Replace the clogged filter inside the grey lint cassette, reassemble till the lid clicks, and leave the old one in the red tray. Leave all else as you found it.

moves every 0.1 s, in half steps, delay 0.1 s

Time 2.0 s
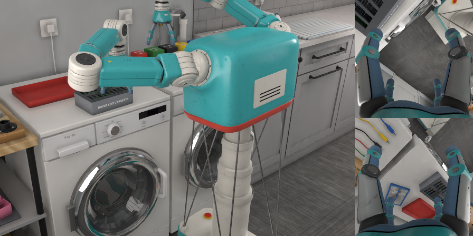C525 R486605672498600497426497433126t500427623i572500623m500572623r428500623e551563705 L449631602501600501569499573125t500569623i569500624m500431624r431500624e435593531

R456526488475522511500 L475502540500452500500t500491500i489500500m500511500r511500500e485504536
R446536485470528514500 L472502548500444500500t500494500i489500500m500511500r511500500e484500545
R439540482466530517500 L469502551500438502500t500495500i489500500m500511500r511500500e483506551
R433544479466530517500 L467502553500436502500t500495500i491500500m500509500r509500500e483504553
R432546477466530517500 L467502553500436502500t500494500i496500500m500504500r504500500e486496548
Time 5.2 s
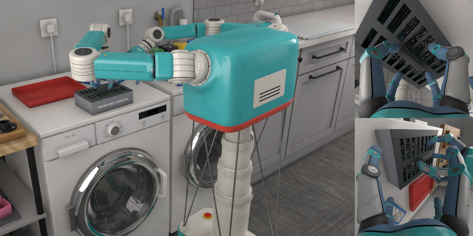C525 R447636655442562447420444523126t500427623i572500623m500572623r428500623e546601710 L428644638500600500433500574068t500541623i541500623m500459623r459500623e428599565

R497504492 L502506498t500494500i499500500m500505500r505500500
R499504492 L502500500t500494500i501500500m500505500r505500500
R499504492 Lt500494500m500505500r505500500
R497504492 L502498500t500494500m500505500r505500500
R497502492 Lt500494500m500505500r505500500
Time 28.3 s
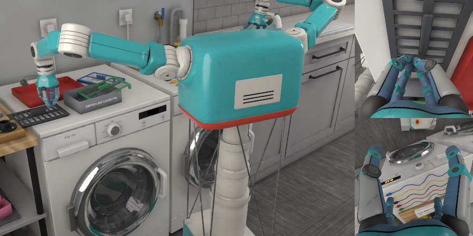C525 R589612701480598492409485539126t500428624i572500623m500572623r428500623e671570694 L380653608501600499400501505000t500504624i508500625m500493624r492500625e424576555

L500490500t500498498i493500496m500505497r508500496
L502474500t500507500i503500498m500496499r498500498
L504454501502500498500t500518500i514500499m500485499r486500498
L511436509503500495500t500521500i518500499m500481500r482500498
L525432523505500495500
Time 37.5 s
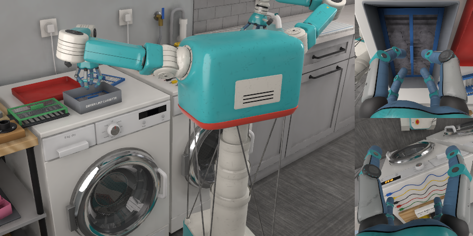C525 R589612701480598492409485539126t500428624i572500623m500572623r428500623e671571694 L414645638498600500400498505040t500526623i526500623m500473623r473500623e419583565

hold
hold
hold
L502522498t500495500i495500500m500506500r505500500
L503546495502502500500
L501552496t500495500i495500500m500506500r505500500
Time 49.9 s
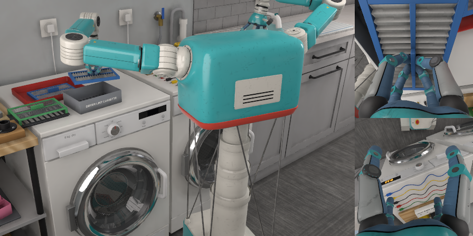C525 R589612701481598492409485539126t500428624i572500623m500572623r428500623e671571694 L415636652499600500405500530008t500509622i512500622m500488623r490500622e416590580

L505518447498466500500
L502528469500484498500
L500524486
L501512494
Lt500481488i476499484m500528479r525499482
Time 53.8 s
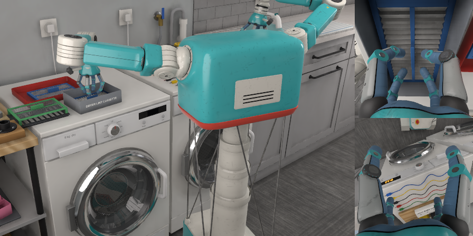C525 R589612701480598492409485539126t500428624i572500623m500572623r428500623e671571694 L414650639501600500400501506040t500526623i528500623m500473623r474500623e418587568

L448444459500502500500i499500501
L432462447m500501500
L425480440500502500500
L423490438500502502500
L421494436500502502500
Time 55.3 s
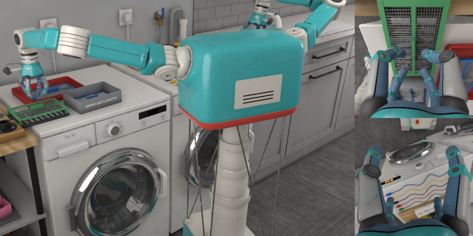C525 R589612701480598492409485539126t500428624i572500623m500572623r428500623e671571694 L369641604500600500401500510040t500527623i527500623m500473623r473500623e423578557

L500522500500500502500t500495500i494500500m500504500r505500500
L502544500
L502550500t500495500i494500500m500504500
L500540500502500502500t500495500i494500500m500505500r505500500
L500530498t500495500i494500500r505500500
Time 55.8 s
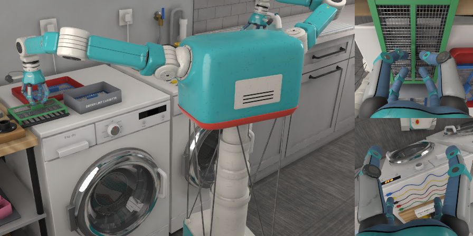C525 R589612701480598492409485539126t500428624i572500623m500572623r428500623e671571694 L369650604499600500401499510030t500521623i521500624m500477623r478500623e423579557

L502520498t500495500i494500499m500505500r505500500
Lt500495500i494500499m500505500r505500500
Lt500495500i494500500m500505500r505500500
L500498500t500495500i495500500m500505500r505500500
Lt500498500i499500500m500505500r505500500
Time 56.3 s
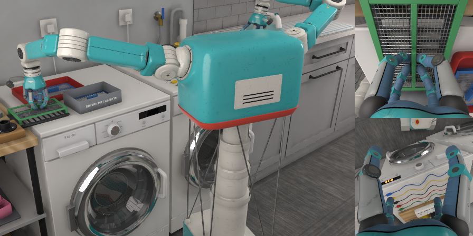C525 R589612701480598492409485539126t500428624i572500623m500572623r428500623e671571694 L369654604499600501401498510016t500514624i514500624m500484623r485500623e422580557

Lt500500499m500505500r505500500
Lt500498499i497500499m500501499r502500499
Lt500490495i486500493m500511494r511500493
Lt500483490i476500485m500521486r521500486
Lt500479487i471500479m500527481r527500481
Li472500480
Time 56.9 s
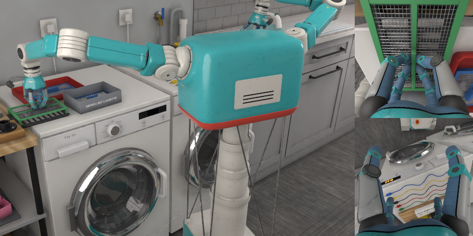C525 R589612701480598492409485539126t500428624i572500623m500572623r428500623e671571694 L369654604499600501401498510009t500511623i511500623m500488622r489500622e422581557

L500496500t500481488
L500488500
L502478500
L502466498
L504454501
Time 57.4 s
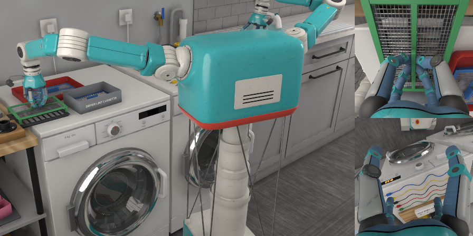C525 R589612701480598492409485539126t500428624i572500623m500572623r428500623e671571694 L369652604499600501401498510008t500510622i511500623m500489622r489500622e422580557

L518442514
L538438527498498500500
L558452543
L572468553498498500500
L578480556
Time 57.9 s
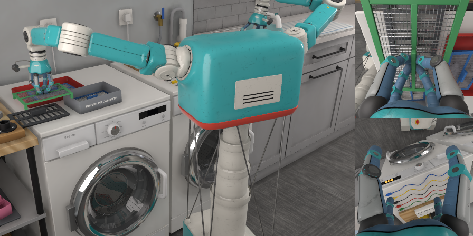C525 R589612701480598492409485539126t500428624i572500623m500572623r428500623e671571694 L376639610498600500400498509008t500510622i511500623m500489622r489500622e425575556

L579484558500496500500
L579488558
L579490558498498500500
L579488560498498498500
L579490558500496498500e481522537
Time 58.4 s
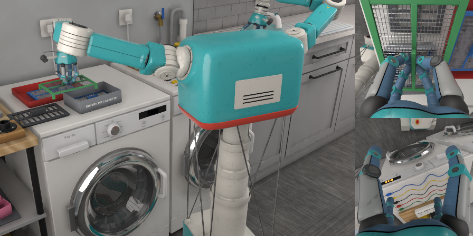C525 R589612701481598492409485539126t500428624i572500623m500572623r428500623e671571694 L398635625498600499400498507008t500510622i511500623m500489622r489500622e423576558

L572498553500496500500
L563504544
L543516531
L523522517
L509516507
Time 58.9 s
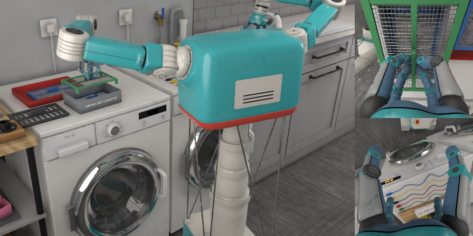C525 R589612701480598492409485539126t500428624i572500623m500572623r428500623e671570694 L415636638498600498400498505008t500510622i511500623m500489622r489500622e419583567

L502504500500498500500
hold
Lt500482489m501525483
Lm501525483
L499500496503500508500m501525483
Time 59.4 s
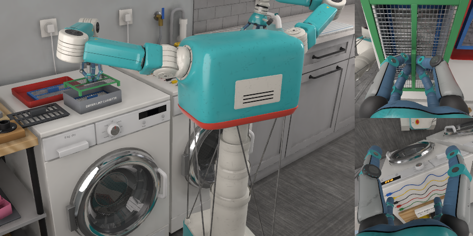C525 R589612701480598492409485539126t500428624i572500623m500572623r428500623e671570694 L416639639498600498400498504008t500511622i511500623m500489622r489500622e419584568

L499504492504500514500m501525482
L501510494504500512500i472500479m501525482
L502516498m501525482
L500514502502500500500m501525483
L502510502502502498500i472500480m501525483
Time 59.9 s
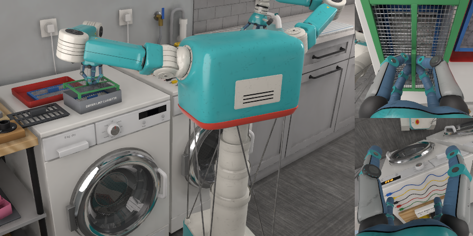C525 R589612701480598492409485539126t500428624i572500623m500572623r428500623e671570694 L416642639491600500400491504008t500511622i511500623m500489622r489500622e419583566

L502506498503502495500m502525483
L501504496505500493500m502525483
L499502496m502525483
L499504496499500496500m502525483
L500508498495500495500m502525483
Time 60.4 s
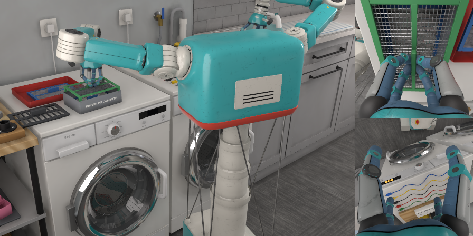C525 R589612701480598492409485539126t500428624i572500623m500572623r428500623e671570694 L416644638495600503400495504008t500511622i511500623m500489622r489500622e420582564

L498514500493500493500m502525483
L496524503493500493500m502525483
L498532502m502525483
L500530500498500498500m502525482
L500522500m502525482
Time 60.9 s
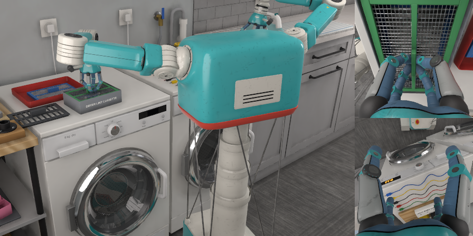C525 R589612701480598492409485539126t500428624i572500623m500572623r428500623e671570694 L416650639500600498400500504008t500511622i511500623m500489622r489500622e418586567

L500512498t501482489m502525483r525501483
L500506498t501482489m502525483r525501483
Li472501479m502525482
Li472501479m502525482
Li472501479m502525482
Li472501479m502525482
L502500500t501486492i478501486m502520488r520501488
Lt500495498i492500496m501507497r507500497
L502502500t500501500i501500500m500499500r499500500
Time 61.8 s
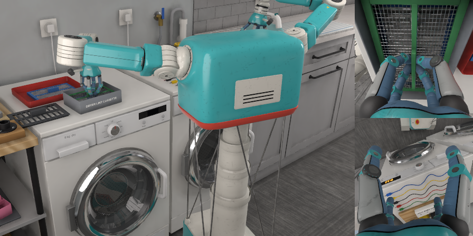C525 R589612701480598492409485539126t500428624i572500623m500572623r428500623e671570694 L416653639500600498400500504009t500511623i511500623m500488622r489500622e418588568

Lt500502500i502500500m500498500r498500500
L500502498t500503500i503500500m500497500r497500500
L500500498t500504500i504500500m500496500r496500500
L500492498t500514500i514500500m500487500r486500500
L499472496t500520500i519500499m500480500r480500500
L493452493t500514500i514500500m500487500r485500500
L471444478500502500500t500505500i506500500m500494500r494500500
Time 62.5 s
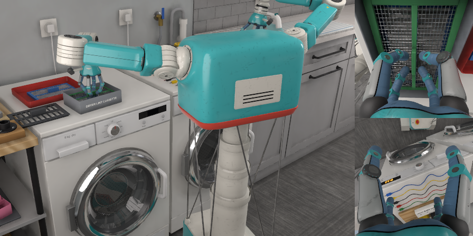C525 R589612701481598492409485539126t500428624i572500623m500572623r428500623e671571694 L415651638501600498400501504036t500525623i524500623m500476623r476500622e418587568

L446448461r499500501
L428464443500504500500m500501501
L419482436t500499500
L414494433502502500500r501500500
L412502433502502500500
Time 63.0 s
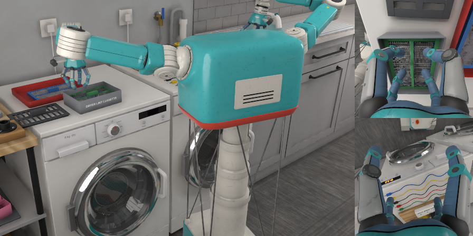C525 R589612701480598492409485539126t500428624i572500623m500572623r428500623e671570694 L400641628500600498400500506047t500530623i530500623m500470623r470500623e422579560

L412506433502504500500
L417512437
L421518440500504502500
L430522447500504502500
L446520459
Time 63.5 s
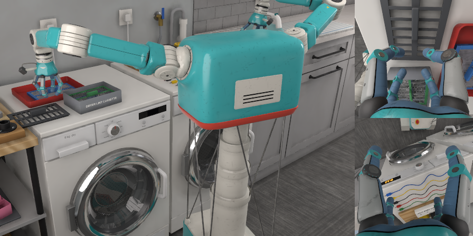C525 R589612701480598492409485539126t500428624i572500623m500572623r428500623e671570694 L377644611501600499400501509046t500530623i530500623m500470624r470500623e424577557

L464516473
L482506484
L495500495
hold
L502498500500502500500
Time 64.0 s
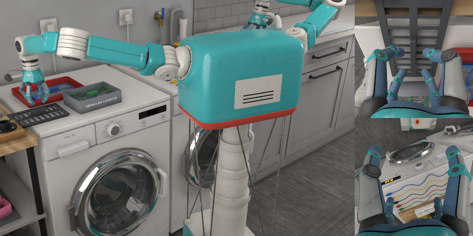C525 R589612701480598492409485540126t500428624i572500623m500572623r428500623e671570694 L368647604500600500400500510046t500530623i530500623m500470624r470500623e422580558

hold
hold
L502520500t500497501i497500501m500505500r504500500
L502542500500498500500t500496501i496500501m500506500r505500500
L502548500t500495500i495500500m500506500r505500500
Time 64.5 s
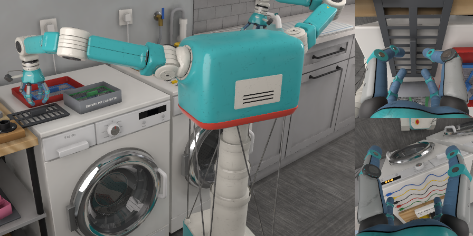C525 R589612701480598492409485539126t500428624i572500623m500572623r428500623e671570694 L369649604500600500401500511044t500529623i530500623m500471624r471500623e422580558

L500538500t500494500i494500500m500506500r505500500
L500526500t500494500i494500500m500506500r505500500
L500518498t500494500i495500500m500506500r505500500
L500508498t500494500i494500500m500506500r505500500
Lt500494500i494500500m500507500r505500500
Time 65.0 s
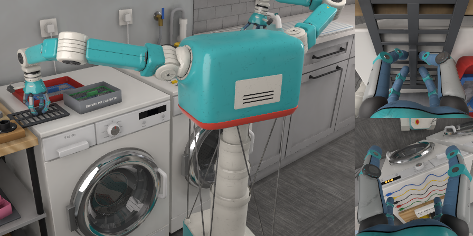C525 R589612701480598492409485539126t500428624i572500623m500572623r428500623e671570694 L369659604500600500401500510026t500520624i522500623m500480624r478500623e421583559

Lt500494500i494500500m500502500r505500500
Lt500500499i494500500m500501499r506500500
Lt500491495i489500494m500514493r511500495
Lt500477485i470500479m500533477r529500480
Lt500467475i459500461m500544460r540500462
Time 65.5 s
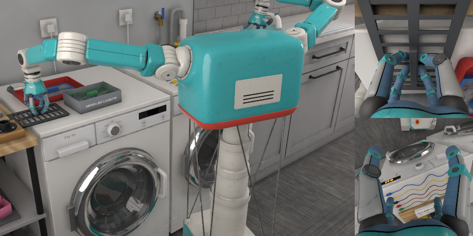C525 R589612701480598492409485539126t500428624i572500623m500572623r428500623e671570694 L369659604500600500401500510020t500517624i517500624m500483624r483500624e421584559

Lt500466471i458500456m500544454r542500456
Lt500467472m500544454
Lt500468473
hold
L500488500
L500478500
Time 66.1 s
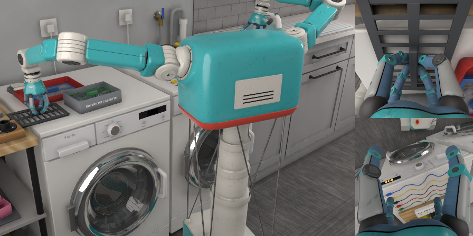C525 R589612701480598492409485539126t500428624i572500623m500572623r428500623e671570694 L369659604501600500400501510015t500514622i515500623m500485623r485500623e421584559

L502460498
L504444501
L518432514
L538430525
L558446541500498500500
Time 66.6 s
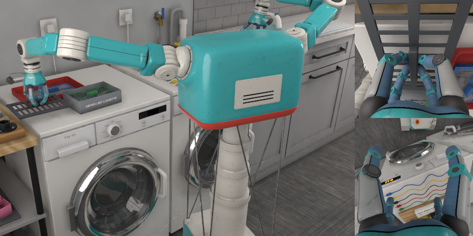C525 R589612701481598492409485539126t500428624i572500623m500572623r428500623e671570694 L370648605500600500400500510015t500514622i515500623m500485623r485500623e423579557

L572464553
L577478558500498498500
L579484558500498498500
L579488560500496498500
L579488560
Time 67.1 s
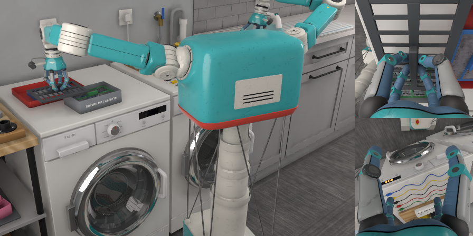C525 R589612701481598492409485539126t500428624i572500623m500572623r428500623e671570694 L389639619501600500400501508015t500514622i515500623m500485623r485500623e424576557

L579488560
L579488558500498500500
L572496553e484520532
L561506546500498498500t500468475m500544455
L543516533
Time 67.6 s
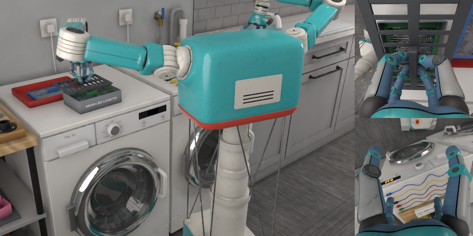C525 R589612701480598492409485539126t500428624i572500623m500572623r428500623e671570694 L410637635501600499400501506015t500514622i515500623m500485623r485500623e420581563

L524522517
L509514505
L504504499
hold
hold
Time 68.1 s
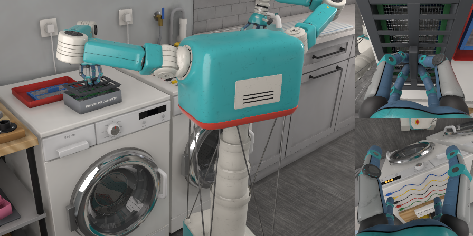C525 R589612701480598492409485539126t500428624i572500623m500572623r428500623e671570694 L416641640502600499400502506015t500514622i515500623m500485623r485500623e418585568

L493502495503498504500t500469475i458499456r542499455
L487508492503498508500
L491514493
L500516498
L510510499
